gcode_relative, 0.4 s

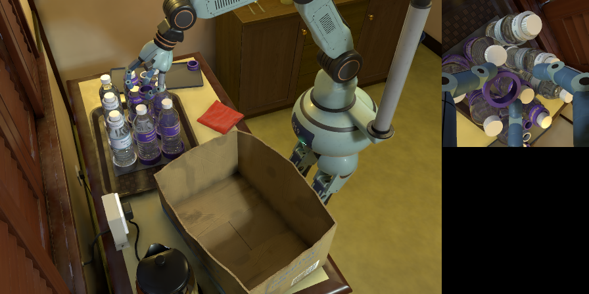R 670 -42 275, 51 -5 -86, 33 -91 25, 49, tips 0 -32 147, 27 16 146, -30 17 146. Base. Camera 847 907 1021, -28 -62 -73, -91 41 0

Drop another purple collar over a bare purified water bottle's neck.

G91 G1 X22.7 Y18.0 Z-14.8 A0.0 B0.0 C0.0 S46.0
